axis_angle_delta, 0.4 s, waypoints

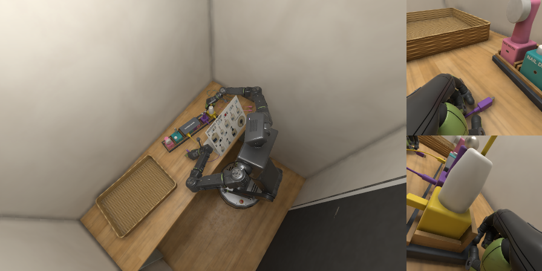R 545 -338 19, 14 31 -94, 64 70 32, 0, tips 17 37 106, 19 57 108, 7 43 75, -10 40 66, -21 39 59. L 497 116 8, 51 -24 -83, -47 -88 -3, 9, tips 17 -30 107, 18 -64 108, 6 -43 74, -10 -40 66, -21 -39 60. Base. Camera 42 524 1449, 26 -37 -89, -88 -46 -7

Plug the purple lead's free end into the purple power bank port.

right position: 0.0 0.0 0.0; thumb: 0.0 0.0 0.0; index: 0.0 0.0 0.0; middle: 0.0 0.0 0.0; ring: 0.0 0.0 0.0; little: 0.0 0.0 0.0
left position: 0.0 0.0 -0.7; rotation: -0.95 -0.21 -0.22 0.1; gripper: 0.9; thumb: 0.0 0.0 -0.1; index: 0.0 0.0 0.0; middle: 0.0 0.0 0.0; ring: 0.0 0.0 0.0; little: 0.0 0.0 0.0
base: 0.0 0.0 0.0
